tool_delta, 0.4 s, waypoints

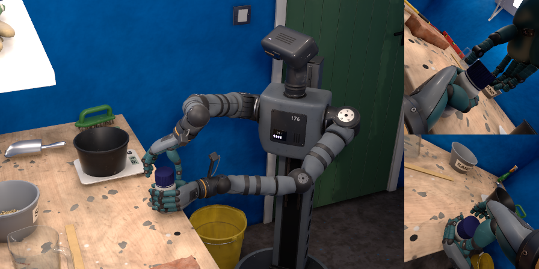R -118 858 1384, 0 100 0, -97 0 23, 77, tips 15 1 124, 21 93 126, 4 92 126, -12 93 122, -27 93 108. L -150 917 1392, -99 -3 13, 13 11 99, 18, tips 16 -27 122, 20 -67 122, 2 -52 122, -13 -62 122, -27 -85 110. Camera 1868, 0 47 89, 100 0 0

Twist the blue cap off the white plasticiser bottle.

R500500500t500500501i500500500m500501500r500500500l500502499 L499500500500500500485t503462483i500512498m502511495r500500500l500500500
